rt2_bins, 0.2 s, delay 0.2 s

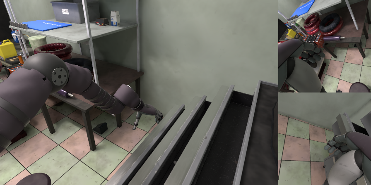R 584 -698 28, 0 0 -100, 26 -97 0, 114, tips 15 -25 137, 21 109 141, 4 109 141, -13 110 136, -28 110 119. L 560 -73 474, 0 0 -100, -100 0 0, 114, tips 15 24 137, 21 -109 141, 4 -109 141, -13 -110 136, -28 -111 118. Camera -87 -544 648, 84 -15 -53, -18 -98 -1

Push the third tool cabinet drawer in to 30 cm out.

0 141 140 130 128 128 128 0 128 128 128 128 128 128 128 128 128 128 128 128 128 128 128 128 128 128 128 128 128 0 128 128 128 128 128 128 128 128 128 128 128 128 128 128 128
